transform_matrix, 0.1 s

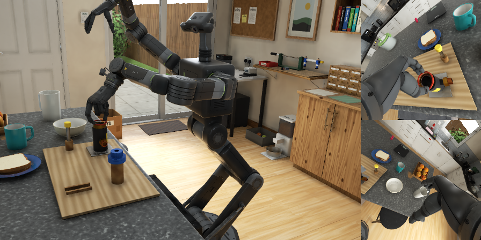R 465 -195 473, 0 0 -100, 100 0 0, 96, tips 15 -12 123, 21 106 124, 4 106 125, -13 107 122, -28 104 102. L 559 151 150, 0 0 -100, -93 -38 0, 41, tips 15 -15 124, 23 -69 125, 6 -72 126, -10 -43 57, -22 -41 51. Base. Camera 776 1404 565, -40 -86 -31, -91 41 3
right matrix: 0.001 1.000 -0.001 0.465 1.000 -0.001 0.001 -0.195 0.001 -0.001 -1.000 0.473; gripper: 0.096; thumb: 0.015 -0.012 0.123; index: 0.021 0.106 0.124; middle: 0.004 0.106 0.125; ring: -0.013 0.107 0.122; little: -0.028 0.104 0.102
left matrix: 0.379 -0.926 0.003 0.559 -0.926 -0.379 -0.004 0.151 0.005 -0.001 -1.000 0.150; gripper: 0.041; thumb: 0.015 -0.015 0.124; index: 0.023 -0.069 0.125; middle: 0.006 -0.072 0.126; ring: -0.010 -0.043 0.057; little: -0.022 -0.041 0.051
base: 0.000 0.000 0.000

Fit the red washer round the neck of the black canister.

right matrix: 0.001 1.000 0.000 0.465 1.000 -0.001 0.001 -0.195 0.001 0.000 -1.000 0.473
left matrix: 0.379 -0.925 0.003 0.559 -0.925 -0.379 -0.004 0.152 0.005 -0.001 -1.000 0.147; gripper: 0.027; thumb: 0.016 -0.029 0.122; index: 0.022 -0.064 0.124; middle: 0.006 -0.063 0.123; little: -0.021 -0.041 0.051
